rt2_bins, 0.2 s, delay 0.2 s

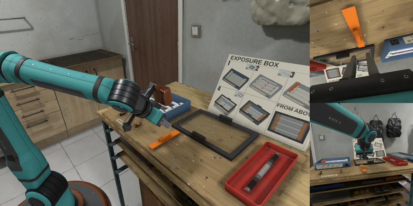R 272 -519 99, 58 -33 -74, 49 87 0, 25. Base. Camera -295 -733 498, 82 35 -46, 37 -93 -6

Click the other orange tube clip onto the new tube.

0 128 128 109 128 128 128 197 128 128 128
